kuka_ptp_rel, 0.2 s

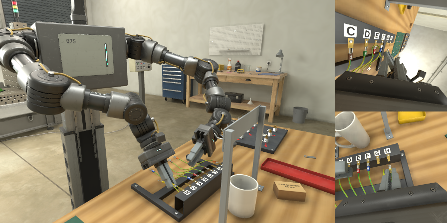R joints 71 -4 -100 72 -52 -51 -37, 616 65 60, 64 10 -76, 15 -99 0, 5. L joints 69 40 -102 76 -8 31 -28, 619 149 112, 21 -88 -42, 12 -41 91, 16. Torso joints 843. Camera 1073 -287 457, -77 58 -27, 60 80 0

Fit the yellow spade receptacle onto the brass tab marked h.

R: PTP_REL {A1 0.10, A2 -0.38, A3 -0.20, A4 -1.11, A5 0.52, A6 0.64, A7 -0.73}
R: GRIP(0.0)
L: PTP_REL {A1 -0.04, A2 0.08, A3 0.01, A4 -0.02, A5 0.05, A6 0.12, A7 -0.03}
